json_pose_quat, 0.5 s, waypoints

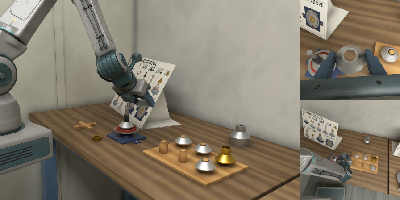R 474 -215 960, 77 9 -63, 13 -99 2, 55. Base. Camera -319 -883 1201, 76 61 -22, 63 -77 3
{"arm": {"position": [0.474, -0.215, 0.960], "rotation": [0.022, -0.901, -0.064, -0.428], "gripper": 0.055}, "base": [0.000, 0.000, 0.000]}

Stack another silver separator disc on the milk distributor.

{"arm": {"position": [0.491, -0.121, 0.946], "rotation": [0.098, -0.877, -0.217, -0.417], "gripper": 0.052}}
